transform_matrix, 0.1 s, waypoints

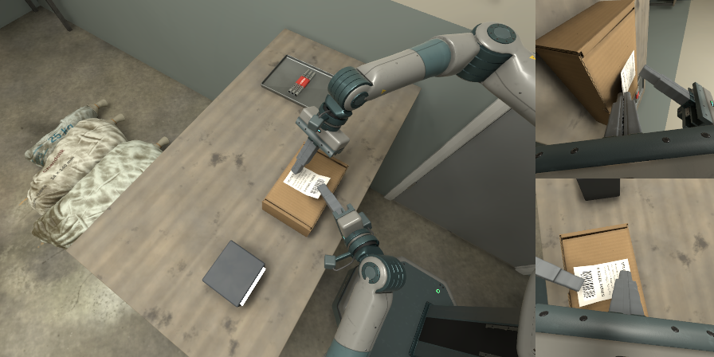R 715 -35 970, 14 40 -91, 94 -33 -1, 0. L 622 -24 957, 73 -57 -39, 47 0 88, 0. Base. Camera 609 296 1607, 22 -37 -90, -84 -55 2
right matrix: 0.303 0.943 0.135 0.715 0.855 -0.332 0.398 -0.035 0.420 -0.005 -0.907 0.970; gripper: 0.000
left matrix: 0.499 0.471 0.728 0.622 0.824 0.002 -0.567 -0.024 -0.269 0.882 -0.386 0.957; gripper: 0.000
base: 0.000 0.000 0.000

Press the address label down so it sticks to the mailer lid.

right matrix: 0.302 0.943 0.139 0.716 0.855 -0.333 0.398 -0.026 0.422 -0.002 -0.907 0.952
left matrix: 0.499 0.471 0.727 0.621 0.824 0.002 -0.567 -0.024 -0.268 0.882 -0.387 0.956
base: 0.000 0.001 0.001
